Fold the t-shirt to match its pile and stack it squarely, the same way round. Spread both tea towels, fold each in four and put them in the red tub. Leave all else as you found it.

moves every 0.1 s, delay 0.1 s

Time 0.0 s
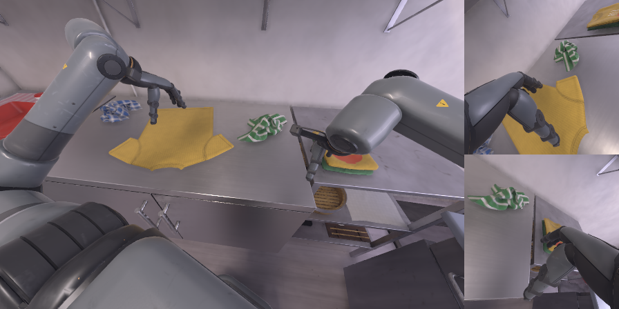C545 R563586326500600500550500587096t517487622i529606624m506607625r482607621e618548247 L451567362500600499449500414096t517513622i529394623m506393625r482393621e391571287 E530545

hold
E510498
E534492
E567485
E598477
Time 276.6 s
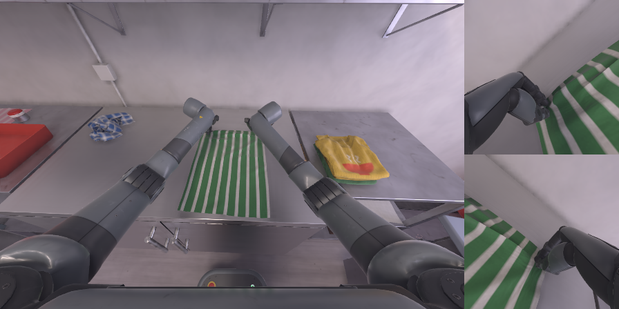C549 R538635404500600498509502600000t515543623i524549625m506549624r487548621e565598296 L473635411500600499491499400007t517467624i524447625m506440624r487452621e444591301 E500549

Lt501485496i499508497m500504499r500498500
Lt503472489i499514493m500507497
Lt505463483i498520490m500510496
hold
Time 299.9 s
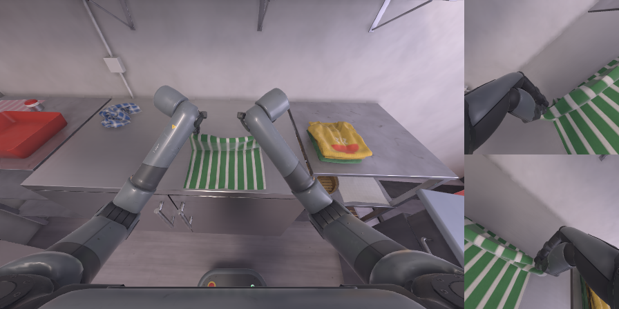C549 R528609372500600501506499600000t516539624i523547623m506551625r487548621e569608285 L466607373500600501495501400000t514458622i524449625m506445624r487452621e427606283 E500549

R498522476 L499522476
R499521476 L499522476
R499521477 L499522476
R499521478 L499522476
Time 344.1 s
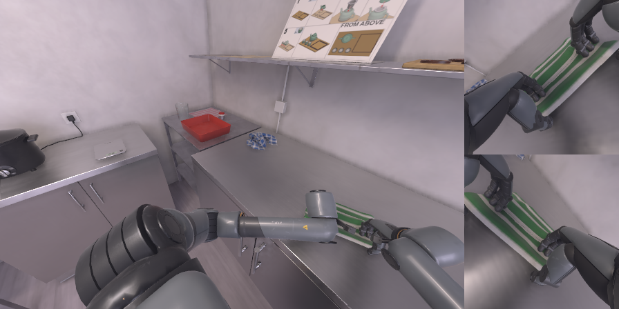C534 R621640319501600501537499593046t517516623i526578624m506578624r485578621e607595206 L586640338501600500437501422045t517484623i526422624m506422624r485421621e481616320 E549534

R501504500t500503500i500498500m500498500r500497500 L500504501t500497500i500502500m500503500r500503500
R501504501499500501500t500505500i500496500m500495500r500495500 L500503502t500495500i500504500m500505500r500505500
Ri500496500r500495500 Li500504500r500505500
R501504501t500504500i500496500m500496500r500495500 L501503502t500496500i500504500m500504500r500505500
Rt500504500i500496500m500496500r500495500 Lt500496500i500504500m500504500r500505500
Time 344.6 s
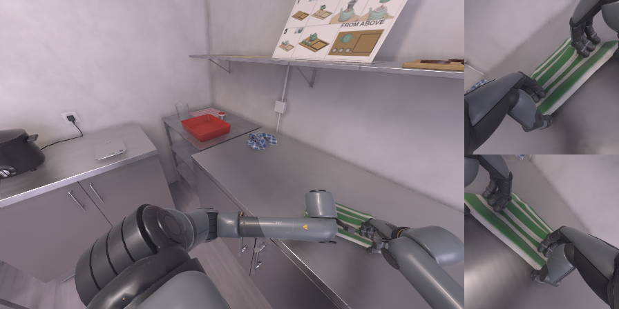C534 R622640319500600501537499593040t517519623i526575624m506575624r485575621e607595206 L586640339501600500437501422040t517481623i526424624m506425624r485425621e481615320 E549534

R501504500i500496500m500496500r500495500 L500503501i500504500m500504500r500505500
R501504500t500504500i500496500m500496500r500495500 L500503502t500497500i500504500m500504500r500505500
R501504500t500504500i500496500m500496500r500495500 Lt500496500i500504500m500504500r500505500
R501504500i500496500m500496500r500495500 L500503502i500504500m500504500r500505500
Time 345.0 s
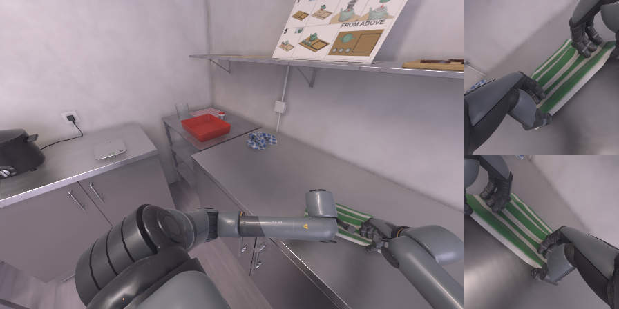C534 R622640320500600501537499593032t517523624i526571624m506570624r486568621e607595207 L586640339501600500437501422031t517477624i526429624m506430624r485431621e482615320 E549534

R502504500t500504500i500496500m500496500r500495500 L500503502t500496500i500504500m500504500r500505500
R502504500t500505500i500496500m500496500r500495500 L500503502t500496500i500504500m500504500r500505500
R502504500i500496500m500496500r500495500 L500503502t500496500i500504500m500504500r500506500
R502504501t499506499i500495500m500496500r500495500 L500504502t500496500i500504500m500504500r500506500
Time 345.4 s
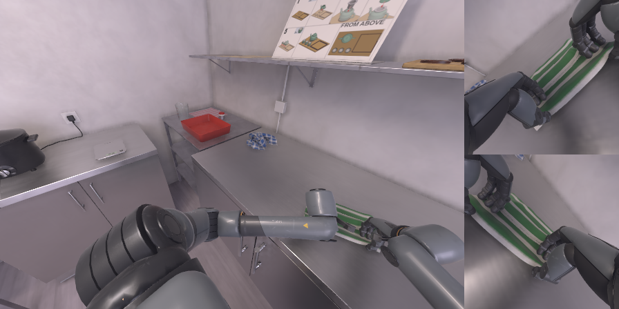C534 R622640320500600501536499593026t517525624i525568625m506566624r486562621e607595207 L587640340501600500437501422023t517473624i525432624m506434624r486437621e482615320 E549534

Rt499506499i500495500m500496500r500495500 L500504502t499495500i500505500m500505500r501506500
R503504500t499506500i499495500m500496501r500494500 L500504503t499494500m500505500r501506500
R503504500t500505500i499494500m500496500r501494500 L500504503t499494500i499505500m500505500r501506500
Rt500504500i499494500m500495500r501494500 Lt500497499i499506500m500506500r501506499
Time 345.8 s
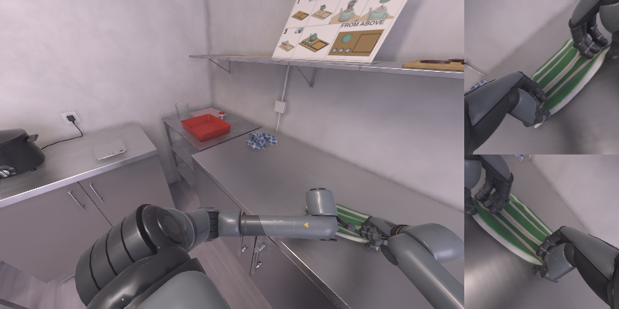C534 R622640321500600501537499593017t517530623i525565625m506561624r487556621e607595208 L587640340501600500437501422018t517471624i525436625m506438625r487445621e482615320 E549534

R502505499t500506500i499493500m500495500r501494499 Li499506500m500506500r501506499
Ri499493499m500495500r500495499 Li499507499m500507499
Rt500506500i499492499m500495500 Li499508499m500501499
Rt500508499i499492499m500494500 Li499507499
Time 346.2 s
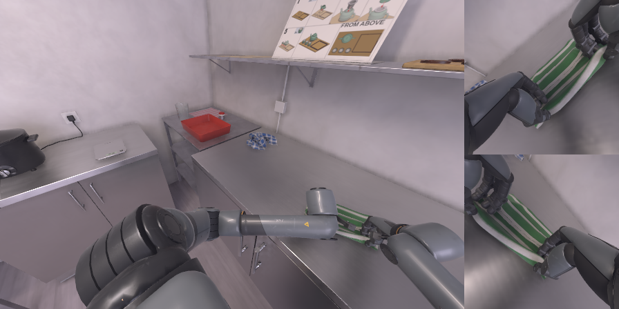C534 R622640322500600501536499593008t517533624i525559626m506556625r487550621e607595208 L587639340501600500437501422013t517471624i525441625m506442626r487451621e483615320 E549534

Rt500503499i499493500m500499500 Li499507499
Ri499493499 Lt500491498i500505498m500503499r500498500
Rt501512497i500495498m500496498 Lt502478493i499512495m500507497
Rt503526492i499488495m500492497 Lt503467486i498519491m500511495
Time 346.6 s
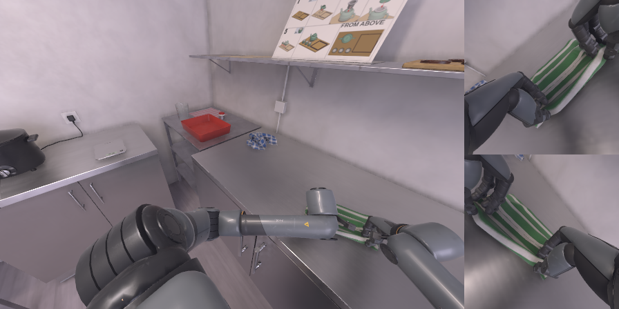C534 R622640322500600501536499593005t517533625i524553626m506555625r487549621e607595208 L587640340502600500437501422012t517471624i524444626m506441625r487452621e483615320 E549534

Rt505538484i499482491m500488495 Lt503467485i498519491m500510496
Rt505540481i498480490m500488494 Lm500509496
Ri498480490m500488494
Lt504471486i498520491m500510496r500501500
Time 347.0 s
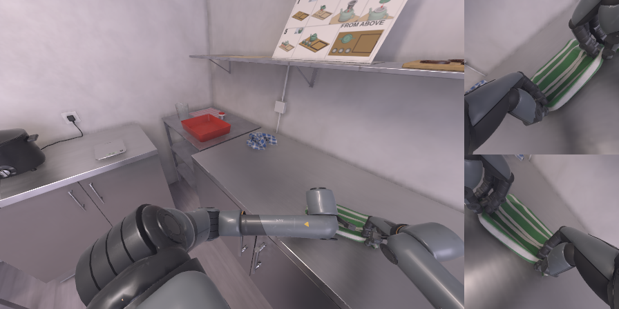C534 R622640321500600501536499593000t517537624i524552625m506554625r487549621e607595208 L587639340502600500437501422000t518462622i524446625m506445624r487450621e483615320 E549534

Lr500502500
R503504499 L499504501t504470486i498521491
R503500500 L500501502m500511495r500502500
R503496500 L500497502t504469485i498522490
R502491501e504493500 L500493502m500511495
R502486501 L501488502i498523490m500511495
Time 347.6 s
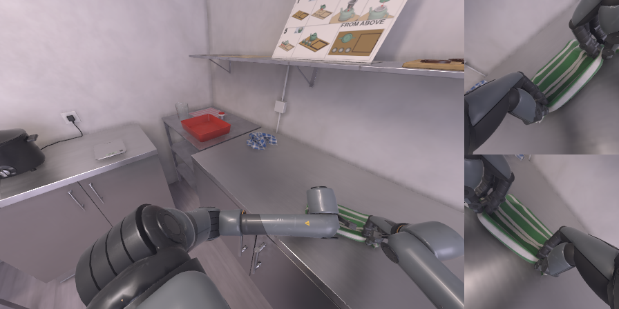C534 R622639321500600500537500593000t517537624i524552625m506554625r487548621e607594208 L587638340501600500437501422000t518462622i524446625m506446625r487452621e483615320 E549534

R502483502501500499500 L501483503501500500500
R502479504502500499500m500489494 L502479504502500499500t504468484m500512494
R504476506503500499500 L503476506503500498500i498523489
R505472508504500498500 L504473507504500497500
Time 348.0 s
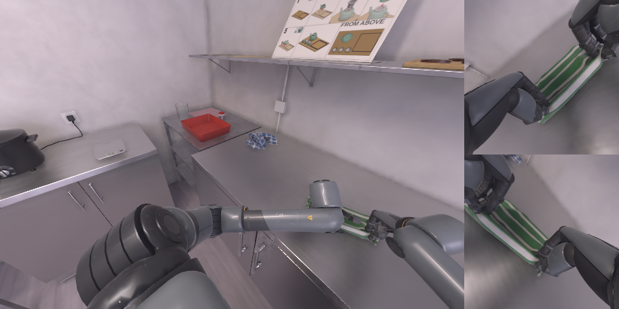C534 R623633322501600501537499593000t516538624i524552625m506552625r487548621e609591209 L588633341501600501437501422000t518463623i524447625m506446625r487452621e485613321 E549534

R505470508504500498500 L504469508504500497500
R505468506504501498500 L503467508503500497500e507489510
R503467503505501498500 L503467505504501497500
R501467500506501498500 L502467503505502497500
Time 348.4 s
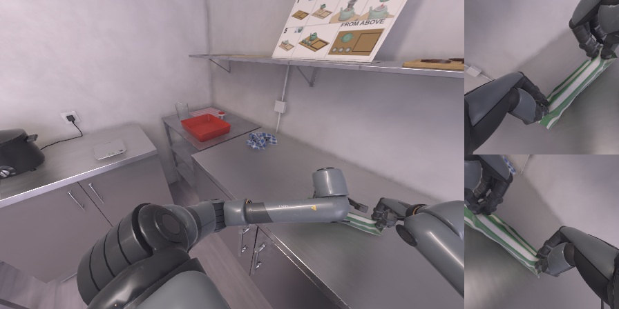C535 R625619326503600508537492593000t516538624i524552625m506552625r487548621e610587210 L589618345506600507438509422000t518463623i524447625m506446625r487452621e487609325 E549534

R499466498506502498500 L501465502505502496500
R498466497506503497500 L500466501505502496500
R498467497506503497500e505491495 L499467500505503496500
R498469495505504497500 L499469499504504496500
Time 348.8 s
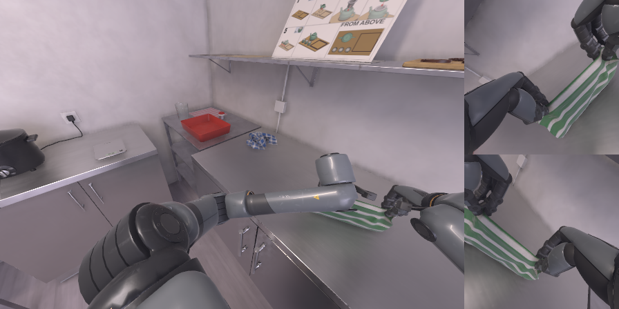C534 R625604326507598516539482590000t516538624i524552625m506552625r487548621e612585208 L590604346512598514436518425000t518463623i524447626m506446625r487452621e489606328 E549534

R498470491505506497500 L500470496504506496500
R497472486504507498500 L501472491504507496500t504467484
R496474481504506498500 L501474488503507496500
R496476478504506498500 L501476486503506497500
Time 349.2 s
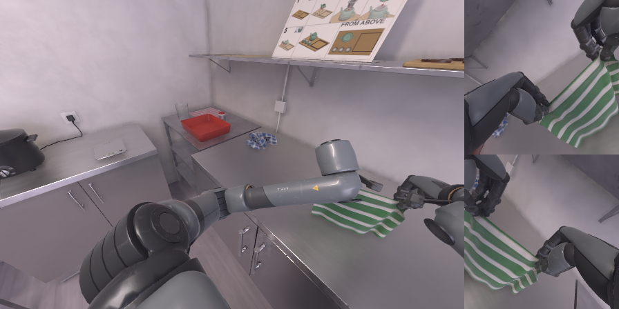C535 R624591322513597523546474585000t516538624i524552625m506552625r487548621e613582205 L591591344519596519432527432000t518462623i524447626m506446625r487452621e490603330 E549534

R496479477503506498500 L501478485503506497500m500512494e504493504
R496481479503505498500 L502481485502505497500e504493504
R496484481503504498500 L502484486502504498500i498524489e505495502
R497489486501503499500 L501489490502503499500
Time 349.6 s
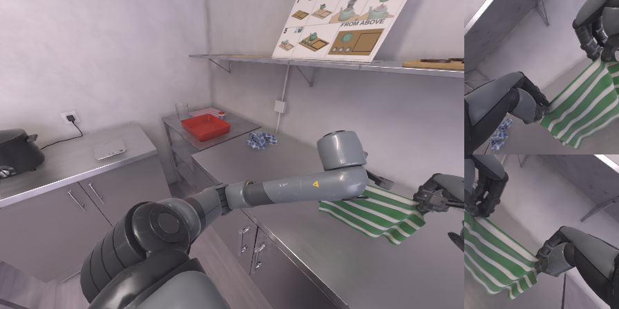C534 R623582314517595527551468580000t516538624i524552625m506552625r487548621e615582198 L591582339525595521428532439000t518462623i524446626m506446625r487452621e492600331 E549534

R499495493 L500494495
Lt504466483m500512494
R500500501500500500500
hold
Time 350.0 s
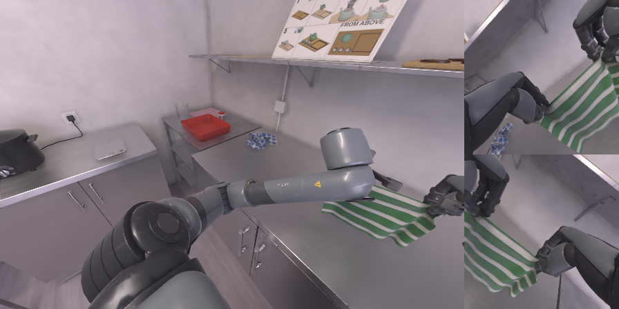C534 R622578309520594528554466577000t516538624i524552625m506552625r487548621e615581196 L592578335527594522426535442000t518463623i524447626m506447625r487452621e493599332 E549534

Li498524489
hold
Lm500512494
hold
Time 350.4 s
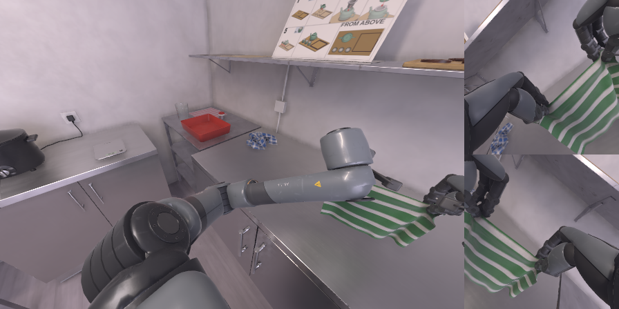C534 R622578309520594528554466577000t516538624i524552625m506552625r487548621e615581196 L592578335527594522426534442000t518463623i524448626m506447625r487452621e493599331 E549534

Lm500512494
hold
hold
hold
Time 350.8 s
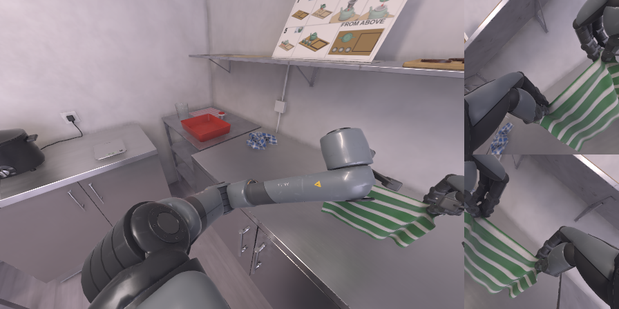C535 R622578309520594528554466577000t516538624i524552625m506552625r487548621e615581196 L592578335527594522426534442000t518463623i524448625m506447625r487452621e493599331 E549534

L500500500
hold
hold
hold
